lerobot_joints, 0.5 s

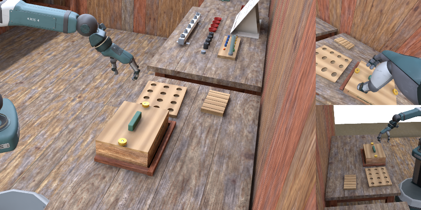R joints 21 1 97 42 25, 565 -164 234, 18 21 -96, 75 -66 0, 60, tips 15 9 124, 21 84 126, 4 84 125. Torso joints 469. Base. Camera 197 -1298 858, 35 77 -54, 92 -38 6
{"j1.pos": 21.1, "j2.pos": 1.0, "j3.pos": 96.8, "j4.pos": 42.3, "j5.pos": 25.3, "grip.pos": 62, "thumb_x.pos": 14.5, "thumb_y.pos": 9.3, "thumb_z.pos": 124.3, "index_x.pos": 20.8, "index_y.pos": 84.2, "index_z.pos": 125.5, "middle_x.pos": 4.0, "middle_y.pos": 84.4, "middle_z.pos": 124.8, "t1.pos": 468.9, "forward.pos": 0.0, "left.pos": 0.0, "turn_left.pos": 0.0}

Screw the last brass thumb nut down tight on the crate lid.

{"j1.pos": 21.1, "j2.pos": -2.5, "j3.pos": 98.9, "j4.pos": 44.1, "j5.pos": 25.0, "grip.pos": 63, "thumb_x.pos": 14.6, "thumb_y.pos": 8.9, "thumb_z.pos": 124.3, "index_x.pos": 20.7, "index_y.pos": 83.9, "index_z.pos": 124.7, "middle_x.pos": 4.1, "middle_y.pos": 84.7, "middle_z.pos": 124.8, "t1.pos": 468.9, "forward.pos": -0.1, "left.pos": 0.0, "turn_left.pos": 0.0}
